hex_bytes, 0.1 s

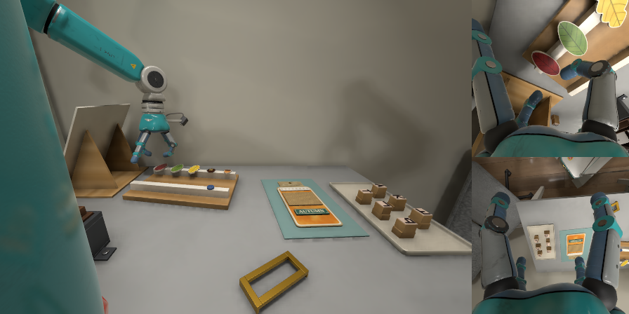R 279 -12 104, 0 100 0, -65 0 76, 126, tips 0 -73 123, 72 0 123, 0 72 123, -72 0 123. L -238 171 499, -2 100 -10, 99 1 -16, 38, tips 0 26 111, 94 0 110, 0 -26 111, -96 0 108. Head 49 19. Camera 1045, 0 33 95, 100 0 0

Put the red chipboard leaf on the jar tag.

80080080080080080000080080080080080080080080080080080080080E80F876800800800B09800800800800800800800800800800800800800800
